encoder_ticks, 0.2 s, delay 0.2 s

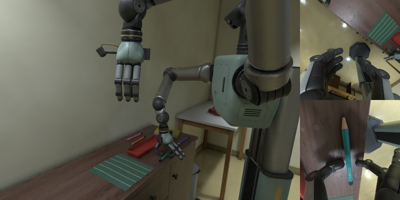R joints 85 47 -125 120 -57 -12 3, 330 -215 804, -15 7 -99, -89 42 17, 24, tips 0 -22 129, 23 103 129, 0 20 131, -23 103 129. L joints 157 37 -139 106 -78 46 -129, 475 288 1255, 0 0 -100, 0 -100 0, 36, tips 0 28 145, 23 -26 147, 0 -26 147, -23 -26 147. Torso joints 787. Base. Camera 384 850 1359, 5 -98 -21, -100 -7 5
3013,2577,630,3412,1403,1913,2083,24,0,-22,129,23,103,129,0,20,131,-23,103,129,3831,2468,470,3256,1158,2576,585,36,0,28,145,23,-26,147,0,-26,147,-23,-26,147,787,0,0,2048

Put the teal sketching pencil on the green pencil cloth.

3011,2576,630,3410,1404,1912,2082,13,0,-16,129,23,103,129,0,15,131,-23,103,129,3831,2468,470,3256,1158,2576,586,37,0,28,145,23,-26,147,0,-26,147,-23,-26,147,787,0,0,2048
